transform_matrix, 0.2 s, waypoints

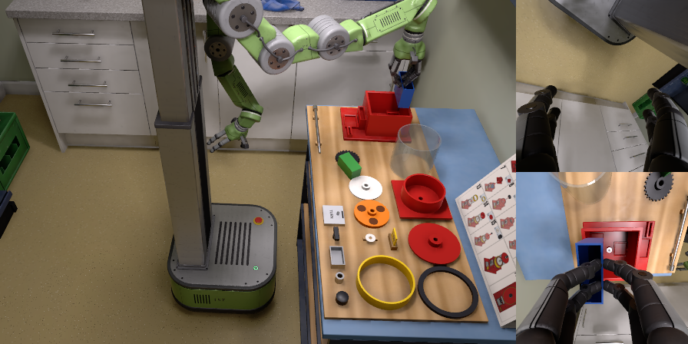R 600 70 1059, 1 1 -100, -100 0 -1, 0, tips 18 -6 146, 18 7 147, -18 6 146, -18 -6 145. L -2 257 591, -44 24 -87, -80 -55 25, 126, tips 18 74 147, 18 -74 147, -18 -74 147, -18 74 147. Base. Camera 182 -1282 1939, -2 71 -70, 100 4 1
right matrix: 0.002 -1.000 0.009 0.600 -1.000 -0.002 0.008 0.070 -0.008 -0.009 -1.000 1.059; gripper: 0.000; thumb: 0.018 -0.006 0.146; index: 0.018 0.007 0.147; middle: -0.018 0.006 0.146; ring: -0.018 -0.006 0.145
left matrix: 0.414 -0.798 -0.438 -0.002 -0.802 -0.547 0.240 0.257 -0.431 0.252 -0.867 0.591; gripper: 0.126; thumb: 0.018 0.074 0.147; index: 0.018 -0.074 0.147; middle: -0.018 -0.074 0.147; ring: -0.018 0.074 0.147
base: 0.000 0.000 0.000

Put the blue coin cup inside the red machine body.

right matrix: 0.002 -1.000 0.009 0.600 -1.000 -0.002 0.008 0.070 -0.008 -0.009 -1.000 1.053; thumb: 0.018 0.017 0.134; index: 0.018 -0.025 0.127; middle: -0.018 -0.023 0.127; ring: -0.018 0.022 0.127
left matrix: 0.419 -0.796 -0.438 -0.004 -0.796 -0.554 0.245 0.258 -0.438 0.245 -0.865 0.590
